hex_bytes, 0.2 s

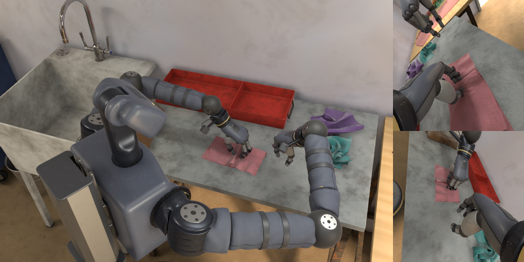R 234 1041 958, 0 100 -1, -52 1 86, 19, tips 15 23 124, 15 71 125, 6 43 74, -9 40 66, -21 39 60. L 85 1127 1072, 0 100 0, -91 0 42, 17, tips 17 -36 121, 23 -68 124, 6 -67 123, -10 -40 62, -21 -39 57. Base. Camera 1141, -4 68 73, 100 6 0

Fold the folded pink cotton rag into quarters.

800800800800800800CCC80080080080080080080080080080080080080080080080081B80A800800800FC77F981C80D8058198038008008007FA7FA7E57FA7FE7E9800800800
